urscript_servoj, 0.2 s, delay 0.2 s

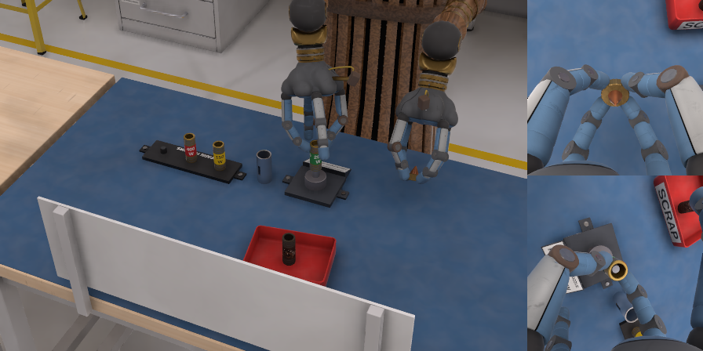R joints 83 -13 -96 103 -7 -76 77, 638 -7 125, 43 18 -88, 39 -92 0, 18, tips 0 -18 178, 115 0 177, 0 19 178, -121 0 176. L joints -30 -6 25 105 1 -60 139, 675 213 116, 63 -3 -77, 52 -72 46, 27, tips 0 24 178, 24 1 178, 0 -23 177, -23 1 178. Torso joints 677. Camera 2093 344 1307, -73 -24 -65, -29 96 -3
servoj([1.4511, -0.2185, -1.6691, 1.7899, -0.1161, -1.3260, 1.3406]) # right
rq_move(231) # right
set_thumb([0.000, -0.018, 0.178]) # right
set_index([0.115, 0.000, 0.177]) # right
set_middle([0.000, 0.019, 0.178]) # right
set_ring([-0.121, 0.000, 0.176]) # right
servoj([-0.5200, -0.1035, 0.4320, 1.8378, 0.0104, -1.0552, 2.4243]) # left
rq_move(219) # left
set_thumb([0.000, 0.024, 0.178]) # left
set_index([0.024, 0.001, 0.178]) # left
set_middle([0.000, -0.023, 0.177]) # left
set_ring([-0.023, 0.001, 0.178]) # left
set_torso([0.677])

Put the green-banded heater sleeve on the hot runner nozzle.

servoj([1.4261, -0.1998, -1.6523, 1.7463, -0.1028, -1.2747, 1.3573]) # right
rq_move(251) # right
set_thumb([0.000, 0.012, 0.156]) # right
set_middle([0.000, -0.021, 0.145]) # right
set_ring([-0.120, 0.000, 0.176]) # right
rq_move(239) # left
set_thumb([0.000, -0.008, 0.157]) # left
set_index([-0.019, 0.002, 0.146]) # left
set_middle([0.000, 0.017, 0.148]) # left
set_ring([0.021, 0.003, 0.144]) # left
